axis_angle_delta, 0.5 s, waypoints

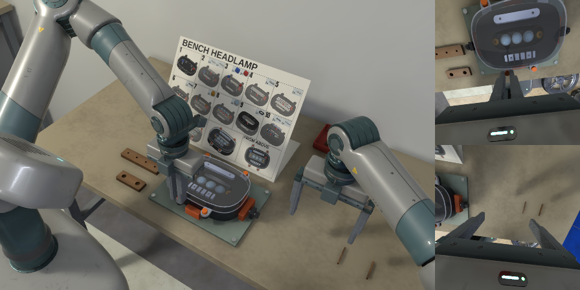R 528 -279 117, 0 0 -100, 11 -99 0, 128. L 402 46 72, 0 0 -100, 11 -99 0, 12. Camera -15 -396 840, 57 44 -70, 62 -78 2

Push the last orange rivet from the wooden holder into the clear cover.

right gripper: 12.8
left position: 0.0 0.0 -1.3; rotation: 0.63 0.11 -0.77 0.1; gripper: 0.0
